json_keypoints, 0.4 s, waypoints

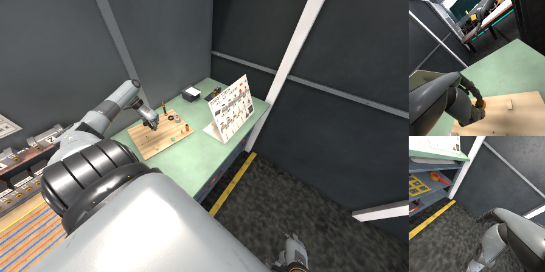R 292 -197 835, 1 1 -100, 100 0 1, 96, tips 17 -13 122, 29 106 123, 6 107 125, -18 107 121. L 325 621 952, 1 0 -100, -31 95 0, 8, tips 17 -29 123, 25 -62 125, 6 -45 63, -14 -43 56. Base. Head 40 52. Camera 106 49 1543, 48 40 -78, 64 -77 0
{"right": {"points": [291.2, -197.8, 954.7, 234.4, -197.0, 834.2, 350.4, -196.9, 835.3], "thumb": [16.8, -12.8, 121.9], "index": [29.1, 106.0, 123.5], "middle": [5.6, 107.0, 124.6], "ring": [-18.0, 106.8, 121.1]}, "left": {"points": [323.3, 620.9, 1072.2, 320.5, 634.5, 952.2, 329.3, 607.8, 952.3], "thumb": [16.9, -28.8, 123.5], "index": [24.8, -61.8, 124.9], "middle": [5.6, -45.0, 63.5], "ring": [-13.6, -43.0, 56.3]}, "base": [0.0, 0.0, 0.000], "head": [0.699, 0.900]}

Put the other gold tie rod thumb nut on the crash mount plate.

{"right": {"points": [292.1, -197.8, 954.5, 235.0, -196.9, 834.1, 351.0, -196.8, 835.0], "thumb": [16.8, -12.7, 121.9], "index": [29.1, 105.9, 123.5]}, "left": {"points": [324.6, 620.8, 1072.1, 322.8, 630.6, 952.0, 329.0, 611.6, 952.1], "thumb": [20.6, -44.7, 119.3], "index": [23.9, -47.8, 119.8], "middle": [5.6, -45.0, 63.4], "ring": [-13.5, -43.1, 56.3]}, "base": [73.2, 0.0, 0.000], "head": [0.697, 0.900]}
